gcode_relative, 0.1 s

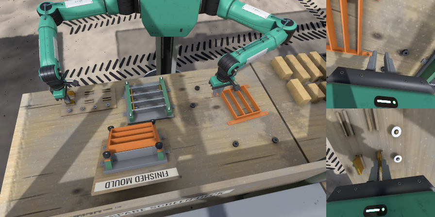R 558 -557 51, 0 0 -100, 98 18 0, 7. L 557 243 115, 0 0 -100, 29 -96 0, 19. Base. Camera 1188 -58 953, -54 2 -84, 1 100 1

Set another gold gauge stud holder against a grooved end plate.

T1 G91 G1 X-0.2 Y-0.1 Z2.5 A0.0 B0.0 C0.0 S0.3
